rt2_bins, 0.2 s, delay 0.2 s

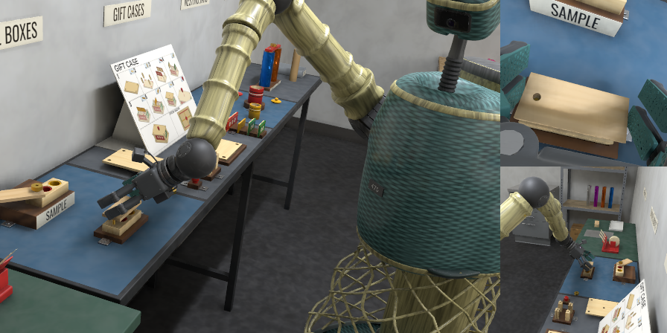R 856 -102 871, 58 -51 -64, -66 -75 -1, 103. Base. Camera 1142 1047 1485, -43 -81 -39, -90 42 14

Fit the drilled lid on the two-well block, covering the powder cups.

0 128 129 127 128 128 128 39 128 128 128
